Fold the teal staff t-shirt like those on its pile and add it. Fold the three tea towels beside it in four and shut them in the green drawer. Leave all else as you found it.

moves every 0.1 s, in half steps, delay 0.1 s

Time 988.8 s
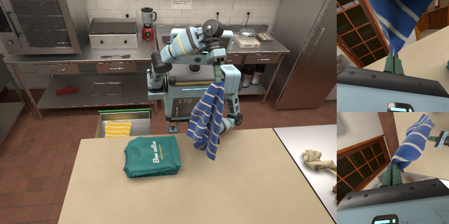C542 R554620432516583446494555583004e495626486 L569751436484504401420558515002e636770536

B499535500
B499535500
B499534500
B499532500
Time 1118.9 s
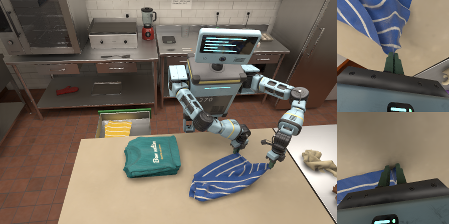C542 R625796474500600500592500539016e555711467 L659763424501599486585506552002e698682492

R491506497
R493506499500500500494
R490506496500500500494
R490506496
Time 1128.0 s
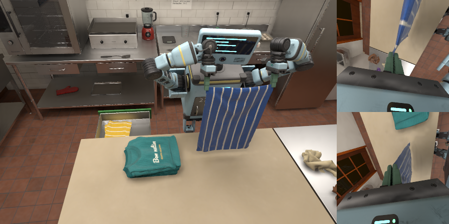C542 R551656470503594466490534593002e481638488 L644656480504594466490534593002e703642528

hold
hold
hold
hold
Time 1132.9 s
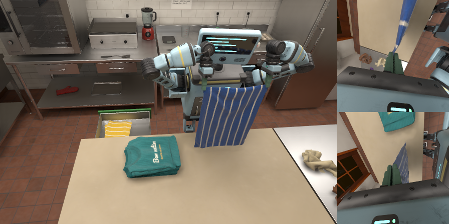C542 R550664481503597476490524596002e478638489 L643664491503597476489524596002e706645528

R502526469 L505526469
R505534457 L505532460
R506536456 L506536456
R506536459 L506536456
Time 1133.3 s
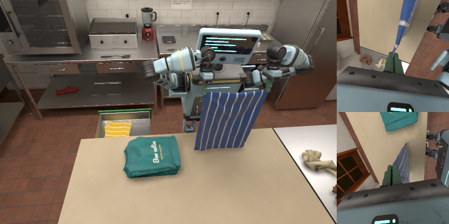C542 R551669474503597476490524597002e478642486 L644669485503597476489524597002e706647525

R505538460 L505538457
R503538459 L505538457
R505538457 L506538459e504516487
R506538459e500518486 L506538459499500501500e503514489
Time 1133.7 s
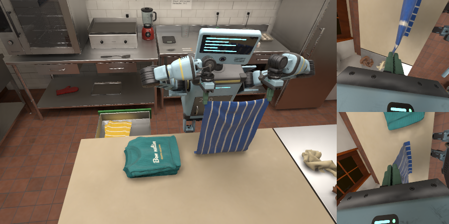C542 R552678465503597476490524597002e478647481 L645678475503597476489524597002e707652521

R506538459e501518487 L505538460e504516487
R505536460e500520486 L505536460
R505540460500498500500e501526482 L503540459
R505536460e504520484 L503536459
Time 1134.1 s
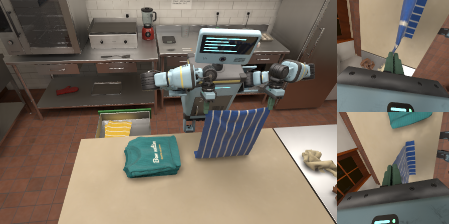C542 R553687456503597476490524597002e478652478 L646687466503597476489524596002e707655517

R505540460e504518484 L505538460
R506540459 L505538460500500500500
R505540460501500499500 L505540460
R505536460 L506538459500500500500
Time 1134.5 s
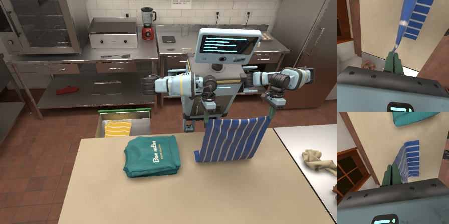C542 R554695447503597476490524597002e479657474 L647695457503597476489524596002e707659513

R505538460501500501500 L506538459
R506538462501500501500 L505538460
R506538459 L505538460501500501500
R505540460 L505538460
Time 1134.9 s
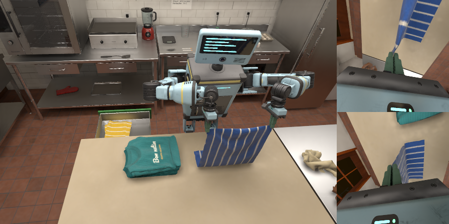C542 R555704438503597477490523597002e481662471 L648704448503597476489524597002e705663508

R505540460 L505538460e487508479
R505538460500500500500 L505540460
R506538462 L505538460501500499500
R505540460503500500500 L505540460
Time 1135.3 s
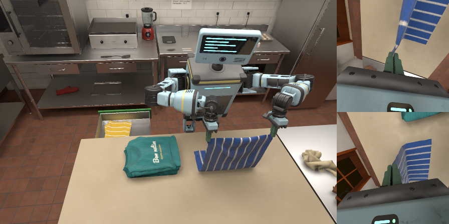C542 R556712429503597478490523597002e484666467 L649712439502597477489523597002e703665504

R506538459e512516490 L503538459
R505540460 L505538460
R505540460 L506540462501500501500
R505538463 L505538463
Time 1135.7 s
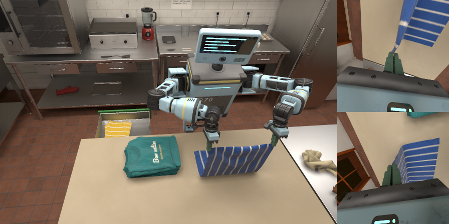C542 R557721420503598479490521597002e487671464 L650721430503598478490522597002e700669498

R505530469 L503530467
R504522479500500500500 L502522477
R501510490 L501510490
L500502497
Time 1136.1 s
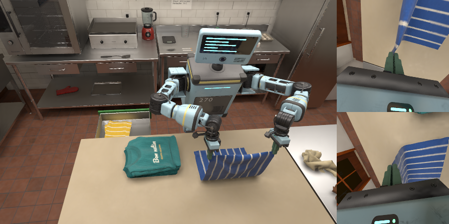C542 R558728413503598479490521597002e490675462 L651728423503598479489521597002e698673494

hold
R500500500
hold
hold
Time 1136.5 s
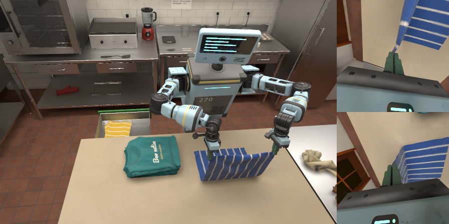C542 R558729413503598479490521597002e490675462 L651729422503598479489521597002e697673494

hold
hold
hold
hold
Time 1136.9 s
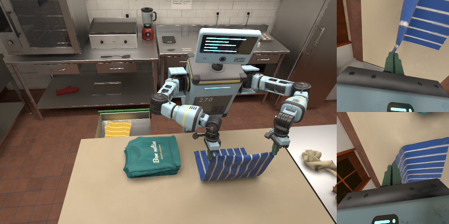C542 R558729413503598479490521597002e490675462 L651729422503598479489521597002e697673494

hold
hold
hold
hold
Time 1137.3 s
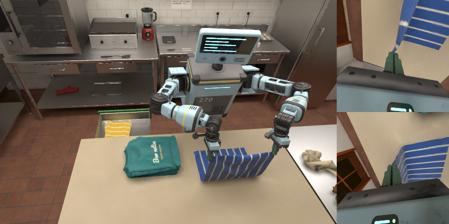C542 R558729413503598479490521597002e490675462 L651729422503598479489521597002e697673494

hold
hold
hold
R500510503503500500500 L500512503503500500500
R500522506504500501500 L500524506
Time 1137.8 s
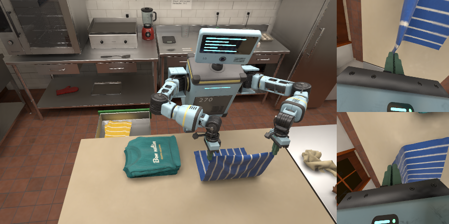C542 R558729413503598479490521597002e490675462 L651729422503598479489521597002e697673494

R500536508506498503500 L499536510504500501500
R499544513507498501500 L498542514507500501500
R499548516507500501500e500516497 L499548518507500501500
R499546518507500501500 L498548520507500501500
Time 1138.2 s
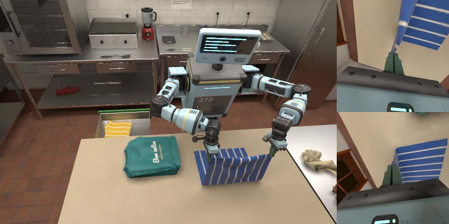C542 R558739415502599484489516598002e491680461 L650739426502599484489516598002e698678494

R501544523507500501500 L499546524507500501500
R498544526506500500500 L499544527507500501500
R497542530506500500500 L498540528507500501500e509510505
R497540533506500500500 L497538533e509510505
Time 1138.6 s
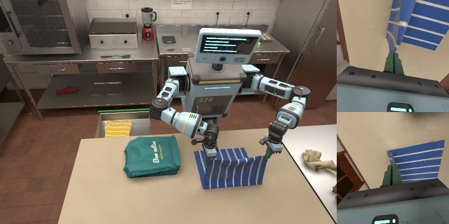C542 R558747420501599488489512599002e490683461 L650747431501599488489512599002e699681494

R495536534504500501500 L497536535504500501500e510510510
R497536535504500501500 L497536535506500500500e509512508
R498536537506500500500 L497536535506500500500
R497540538507500501500 L498540537506500500500
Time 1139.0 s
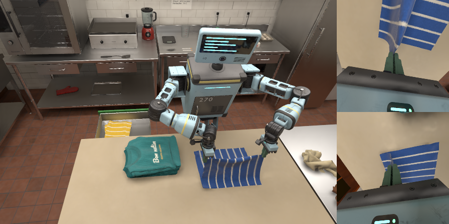C542 R557755428501600492489508599002e488686461 L649755438501600492489508599002e701683496

R495534534506500500500 L498536534504500501500
R497536533506500500500 L498538534504498501500
R497540533506500500500e497514500 L497538533507500501500
R497538533506500500500 L495538531507500501500
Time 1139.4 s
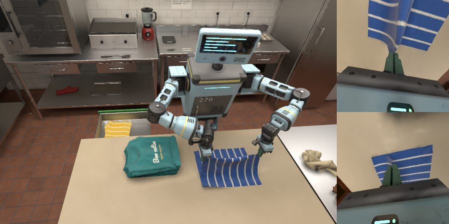C542 R556764436500600496489504599002e486691462 L649764446501600495489505599002e704687498

R497540533506500500500 L497540530506500500500
R498540531504500501500 L498540531506500500500
R498540531507498501500 L498540531507500501500
R497540530507498501500 L498540531e501514501
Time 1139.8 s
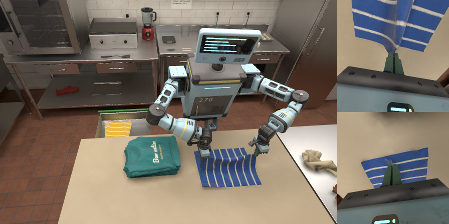C542 R556773443500600500489500599002e486695462 L648773453500600500489500599002e704691498

R497540530506500500500 L497542530504500501500e501512501
R497540533506500500500 L495540531507500501500
R497540533507500501500 L497540533507500501500
R495540531507500501500 L498538531507500501500
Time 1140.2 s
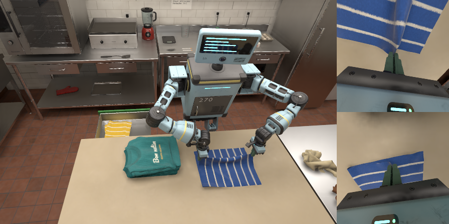C542 R555782450499600505489495599002e485700462 L647782460499600505489495599002e705695498

R496530524506500500500 L498532526507500501500
R498522517506500500500 L498522517506500500500
R500512508 L497510509
R500504503
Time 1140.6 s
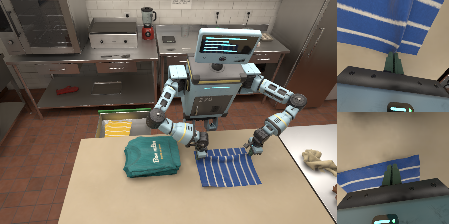C542 R554788455499600509489491599002e486705463 L647788465499600509489491599002e704699498

L500500500
hold
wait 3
R500500506 L500500503
R500500508499502501500 L500500508
